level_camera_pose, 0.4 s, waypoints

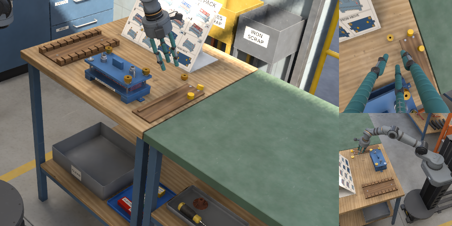R 84 857 1580, 35 94 6, 88 -30 -37, 44. Base. Camera 1812, 6 57 82, 100 -10 0
R521714645535594506588470463044 B500500500

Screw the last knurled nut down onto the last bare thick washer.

R534724656552585510584447510044
